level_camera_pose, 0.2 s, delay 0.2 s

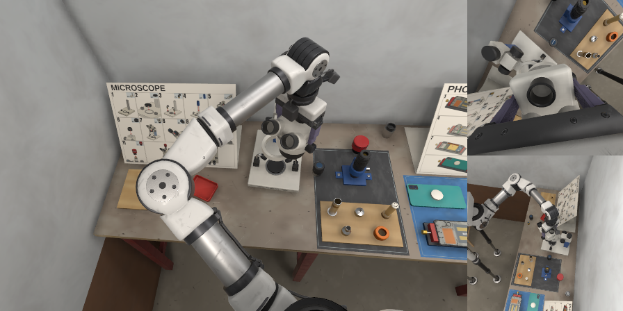R 109 632 465, 0 100 0, 68 0 -73, 94. Base. Camera 924, -7 85 52, 100 8 0
R527658366500600500568500427094 B500500500

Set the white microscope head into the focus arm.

R517661360500600500593500464084
